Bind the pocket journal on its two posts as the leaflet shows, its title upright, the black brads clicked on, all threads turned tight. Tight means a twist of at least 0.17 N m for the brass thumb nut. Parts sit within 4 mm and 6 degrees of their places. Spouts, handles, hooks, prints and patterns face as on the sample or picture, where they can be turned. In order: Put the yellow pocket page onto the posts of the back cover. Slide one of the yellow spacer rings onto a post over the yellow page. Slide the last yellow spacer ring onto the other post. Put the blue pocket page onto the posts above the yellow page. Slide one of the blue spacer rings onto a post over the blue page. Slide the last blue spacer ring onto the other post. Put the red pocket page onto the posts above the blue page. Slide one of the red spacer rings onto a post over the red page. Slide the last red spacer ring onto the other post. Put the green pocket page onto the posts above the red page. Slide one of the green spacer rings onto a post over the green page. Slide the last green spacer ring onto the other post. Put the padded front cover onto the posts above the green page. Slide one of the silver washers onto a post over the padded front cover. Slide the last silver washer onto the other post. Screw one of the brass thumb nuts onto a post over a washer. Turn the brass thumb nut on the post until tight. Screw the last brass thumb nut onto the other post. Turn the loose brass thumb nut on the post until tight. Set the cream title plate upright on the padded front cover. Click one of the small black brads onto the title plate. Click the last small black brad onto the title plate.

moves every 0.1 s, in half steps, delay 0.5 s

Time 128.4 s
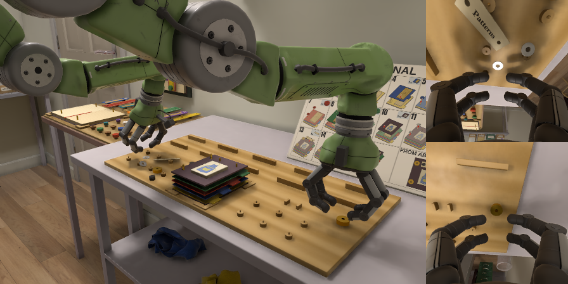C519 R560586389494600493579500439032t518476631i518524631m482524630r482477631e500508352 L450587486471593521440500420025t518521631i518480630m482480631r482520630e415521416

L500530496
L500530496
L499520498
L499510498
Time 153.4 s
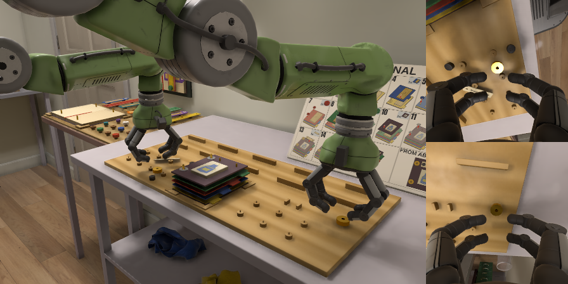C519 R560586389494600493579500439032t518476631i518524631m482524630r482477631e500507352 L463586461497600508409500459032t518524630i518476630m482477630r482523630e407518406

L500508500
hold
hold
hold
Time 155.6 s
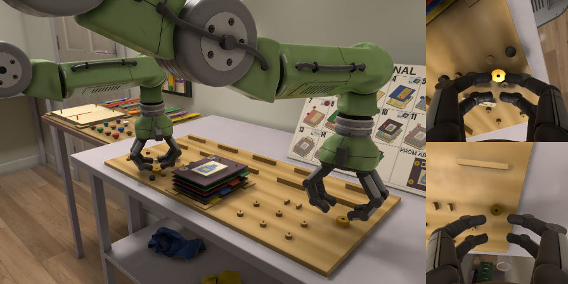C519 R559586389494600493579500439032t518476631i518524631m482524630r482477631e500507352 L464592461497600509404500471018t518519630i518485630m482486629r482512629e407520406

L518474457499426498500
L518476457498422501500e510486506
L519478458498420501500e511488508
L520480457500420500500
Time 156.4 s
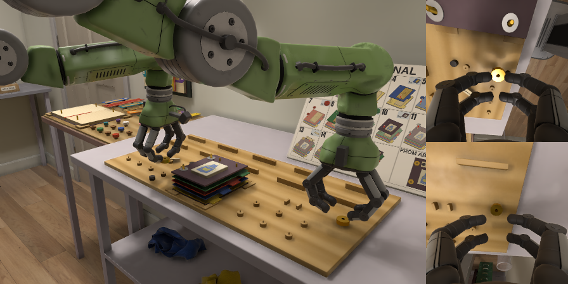C519 R559586389494600493579500439032t518476631i518524631m482524630r482477631e500507352 L469581449492600505445500417018t518519631i518484631m482487629r482511629e407514407

L517486459500426500500
L514490463499434498500
L512492471497446499500
L507492478498460501500
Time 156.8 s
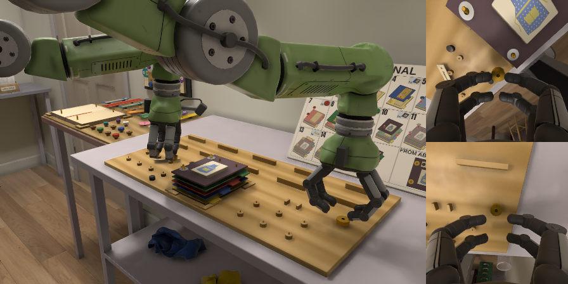C519 R560586389494600493579500439032t518476631i518524631m482524630r482477631e500506352 L474577440491600501499500400018t518519631i518484631m482487629r482511629e409511408

L504494486500476500500
hold
hold
hold
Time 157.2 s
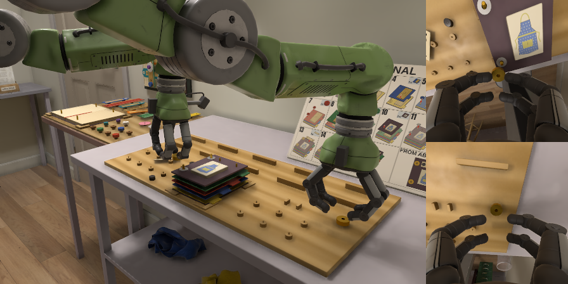C519 R560586389494600493579500439032t518476631i518524631m482524630r482477631e500506352 L477574431492600496550500414018t518519631i518485631m482487629r482511629e410507408

L502504504
L506508511
L508510511499500498500
L507510510
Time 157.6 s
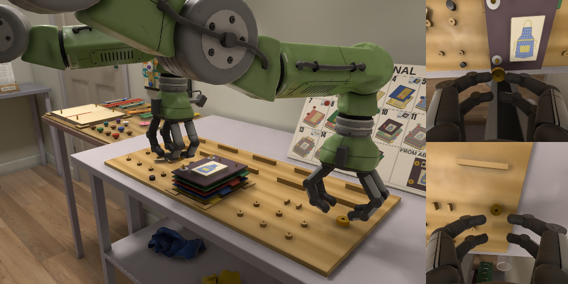C519 R560586389494600493579500439032t518476631i518524631m482524630r482477631e500506352 L479573428493600494566500425018t518519631i518485631m482487629r482511629e410505408

L504510507
L499508503502500499500
L497508499
L497508499
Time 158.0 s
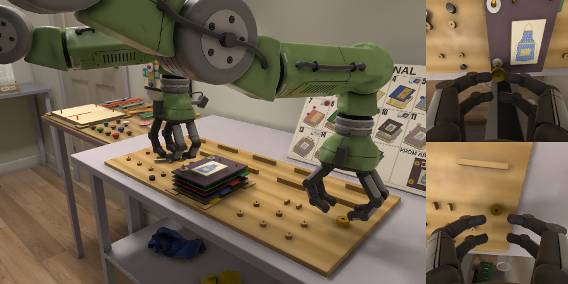C519 R560586389494600493579500439032t518476631i518524631m482524630r482477631e500506352 L480574429493600494566500425018t518519631i518485631m482487629r482511629e411506409

L497508499
L500508500
L500508500
L497506499
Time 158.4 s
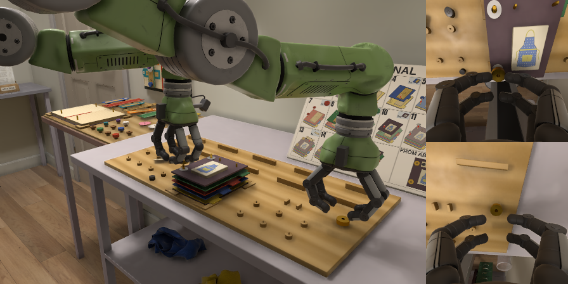C519 R560586389494600493579500439032t518476631i518524631m482524630r482477631e500506352 L481576431494600494566500425018t518519631i518485631m482487629r482511629e412507409

hold
hold
L496502500500516500500t500494497i500509495m500505497r500495497e500508500
L495502503500536500500t500490495i500516491m500511494r500488493
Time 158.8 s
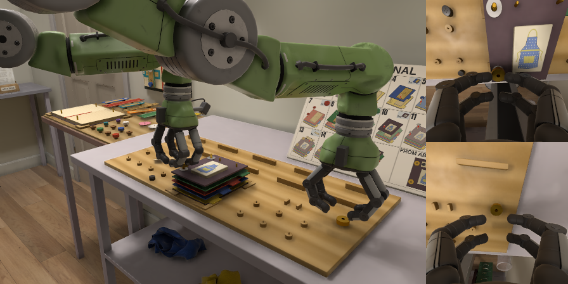C519 R560586389494600493579500439032t518476631i518524631m482524630r482477631e500506352 L481578431494600494566500425018t518519631i518485631m482487629r482511629e412507409

L493502508500566500500t500486492i500521486m500516490r500484490
L493502513500594500500m500512493r500488493
L494502514501610502500t500484492i500523486m500512494r500489494
L497500515501612502500
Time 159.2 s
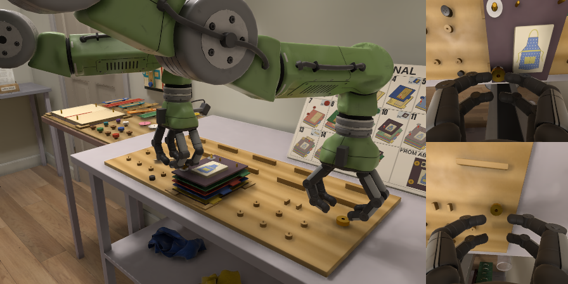C519 R560586389494600493579500439032t518476631i518524631m482524630r482477631e500506352 L481579431494600494565499424018t518519631i518485631m482487629r482511629e412508409

L500502516500612500500
L501502515500612500500
L505502513501612502500
L507502512501612502500t500487492i500522486m500509494r500490494
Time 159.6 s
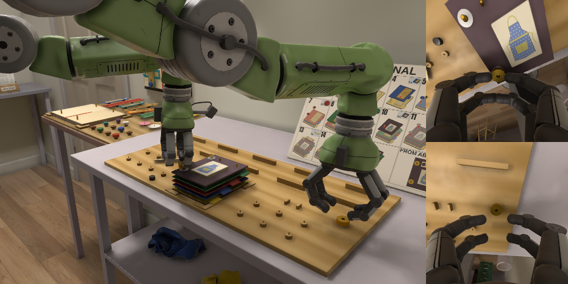C519 R560586389494600493579500439032t518476631i518524631m482524630r482477631e500507352 L480579433492600498518499402018t518518630i518484630m482493626r482505626e412510409

L510502510502612499500t500487493i500521488m500508495r500491495
L513504507502612499500t500488493i500520488r500492495
L513504502503612501500t500488494i500519489m500507496r500493496
L513504500501612502500
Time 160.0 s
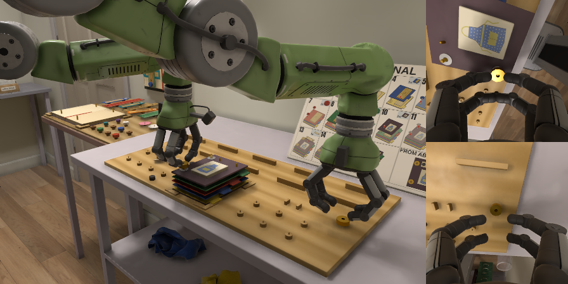C519 R560586389494600493579500439032t518476631i518524631m482524630r482477631e500507352 L481579436493600504441500419017t518517631i518484631m482494627r482505627e412512409

L514504497500612500500t500489494
L513504495500612500500
L511504492500612500500m500506496
L509504491502612499500
